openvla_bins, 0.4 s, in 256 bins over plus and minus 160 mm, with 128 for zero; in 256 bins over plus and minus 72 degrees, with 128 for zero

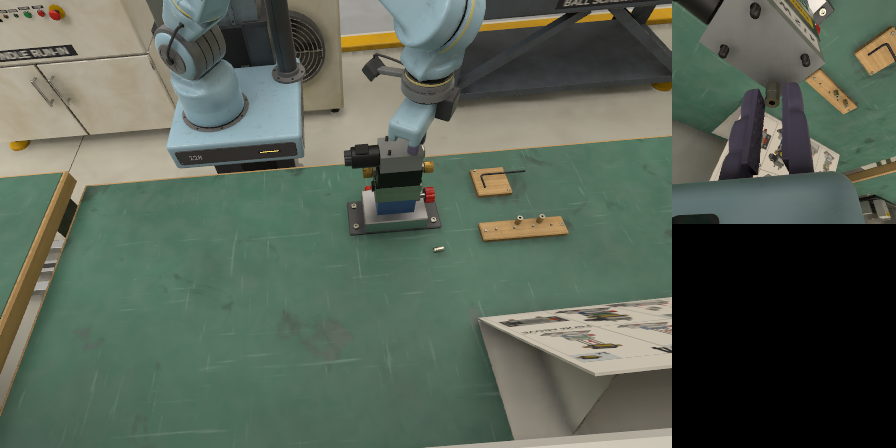R 128 -133 606, 6 56 83, 48 -74 47, 15. Base. Camera 654, -5 -56 -83

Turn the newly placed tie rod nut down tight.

123 128 128 123 81 59 54 128 128 128
